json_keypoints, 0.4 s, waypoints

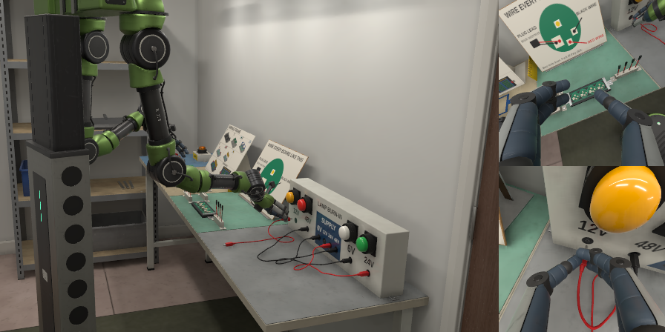R 648 -252 69, 73 -26 -63, -7 -95 30, 0, tips 0 -8 145, 12 1 143, -12 13 147. L 460 179 250, 69 -32 -65, -63 -70 -32, 35, tips 0 27 146, 12 -26 146, -12 -26 146. Base. Camera -643 -1603 692, 62 75 -22, 78 -63 3
{"right": {"points": [560.0, -221.1, 144.4, 648.6, -242.2, 65.5, 647.1, -261.2, 71.6], "thumb": [0.0, -8.3, 144.7], "index": [11.5, 0.5, 143.5], "middle": [-11.5, 12.6, 146.9]}, "left": {"points": [377.4, 217.7, 327.3, 442.9, 159.3, 240.8, 477.9, 198.4, 258.7], "thumb": [0.0, 27.0, 145.5], "index": [11.5, -25.6, 146.0], "middle": [-11.5, -25.6, 146.0]}, "base": [0.0, 0.0, 0.000]}

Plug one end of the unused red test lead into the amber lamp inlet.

{"right": {"points": [565.9, -226.6, 138.7, 655.2, -246.7, 60.5, 654.0, -265.7, 66.4], "thumb": [0.0, -1.9, 142.0], "index": [11.5, 0.6, 143.4], "middle": [-11.5, -1.2, 141.0]}, "left": {"points": [377.4, 217.6, 327.3, 442.9, 159.3, 240.8, 477.9, 198.3, 258.8], "thumb": [0.0, 26.6, 145.1], "index": [11.5, -26.0, 146.1], "middle": [-11.5, -26.0, 146.1]}}
